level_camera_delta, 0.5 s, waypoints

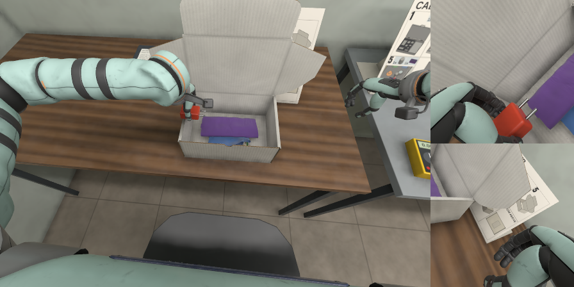R 355 380 304, 0 100 0, -29 0 96, 22, tips 13 22 104, 18 57 105, 4 57 105. L -76 413 326, -1 99 -11, -7 -11 -99, 31, tips 13 -16 104, 18 -59 105, 4 -60 105. Base. Head 6 54. Camera 568, -1 88 47, 100 1 0

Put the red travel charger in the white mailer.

R500500500500500500499t500500500m500501499 L582527479497503500485t502479494i499513496m500508497 B500500500
